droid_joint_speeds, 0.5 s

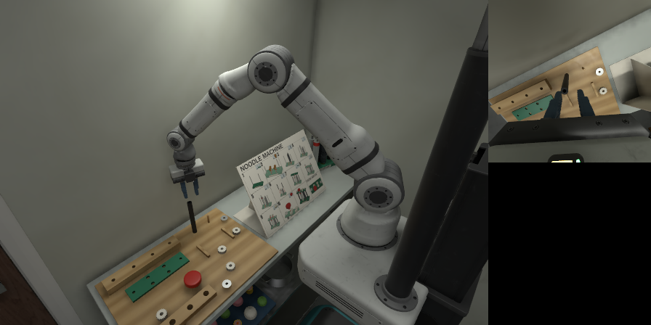R joints -24 41 93 0 46 45, 596 238 197, 1 0 -100, -35 -94 0, 30. Torso joints 597. Base. Camera -122 649 810, 62 -59 -53, -71 -71 -4

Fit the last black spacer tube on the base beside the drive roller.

[-0.03, 0.05, -0.05, 0.00, 0.00, 0.03, 0.73, 0.000, 0.000, 0.000, 0.000]
